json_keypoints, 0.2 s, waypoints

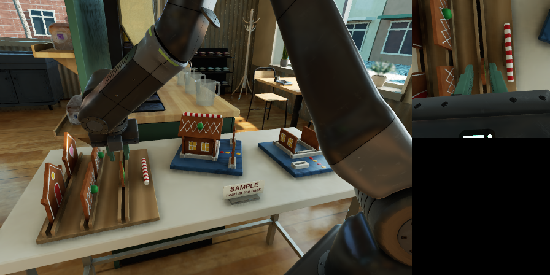R 632 227 113, 41 -15 -90, -34 -94 0, 27. Base. Camera 44 390 429, 71 -57 -41, -61 -79 4
{"arm": {"points": [583.1, 244.7, 221.6, 639.7, 249.3, 113.4, 623.8, 205.3, 113.3]}, "base": [0.0, 0.0, 0.000]}

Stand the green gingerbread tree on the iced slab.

{"arm": {"points": [582.5, 243.7, 198.2, 640.1, 248.0, 90.5, 624.2, 204.0, 90.4]}, "base": [-0.1, -0.1, 0.000]}
